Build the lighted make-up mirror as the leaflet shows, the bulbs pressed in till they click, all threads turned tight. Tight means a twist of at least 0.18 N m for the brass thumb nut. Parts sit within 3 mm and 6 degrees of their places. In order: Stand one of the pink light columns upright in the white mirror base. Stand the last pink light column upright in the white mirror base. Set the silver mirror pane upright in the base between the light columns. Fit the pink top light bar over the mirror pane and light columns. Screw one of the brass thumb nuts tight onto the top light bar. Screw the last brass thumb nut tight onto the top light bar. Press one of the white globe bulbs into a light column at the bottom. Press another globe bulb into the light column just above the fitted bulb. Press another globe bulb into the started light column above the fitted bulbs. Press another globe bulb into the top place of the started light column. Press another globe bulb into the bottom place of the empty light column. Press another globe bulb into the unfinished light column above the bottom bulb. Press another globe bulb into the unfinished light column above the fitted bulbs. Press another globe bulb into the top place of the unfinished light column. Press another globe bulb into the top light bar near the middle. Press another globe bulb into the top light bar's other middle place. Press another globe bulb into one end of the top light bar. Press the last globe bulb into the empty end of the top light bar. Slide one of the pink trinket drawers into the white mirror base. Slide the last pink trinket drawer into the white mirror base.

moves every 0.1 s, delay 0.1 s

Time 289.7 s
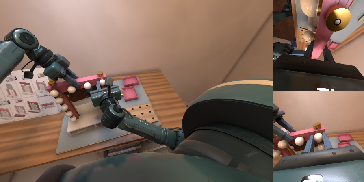C544 R459579350460509591592500540028e545612294 L433579346539591516464499593032e406547265 E465544

hold
R495503510
R497503504
R499503497
R500503495
R499503495
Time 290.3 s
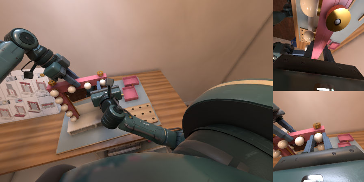C544 R460579349461509592592500539028e546612293 L434579346539591516465499594032e406548264 E465544

R499503495
hold
hold
R499503496499500499512 L501508498497501500500
R500503495 L500502499497499500523
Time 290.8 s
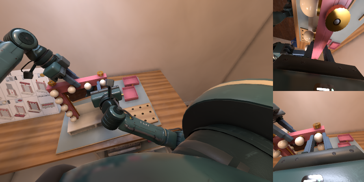C544 R460579349461508592592500539028e546612293 L434579345539590516465499594031e405548264 E465544

R503501489 L500501499
R506497483 L501498498
R509491478 L500489499500500501500
R510486477500500500490 L498480498501501502500
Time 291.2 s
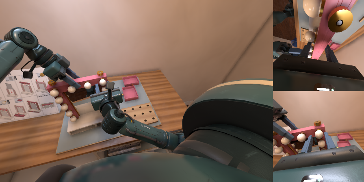C544 R461579344461509592592500539040e547612290 L434579345539591514464501593052e406547264 E465544

R507482485 L491472489504505505500
R502482493 L482467478509509510500
R500489498 L472470467513514517500
L466474459515518521500e461491462
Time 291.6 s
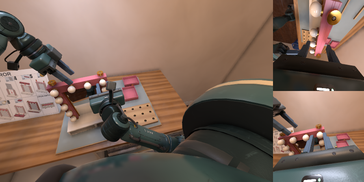C544 R464572337461509592592500539030e545613288 L430568340533593518471491595054e400543260 E465544

L464476457514519523500e463488457
L464476457512520524500
L463476457510520526500
L464476457509519526500
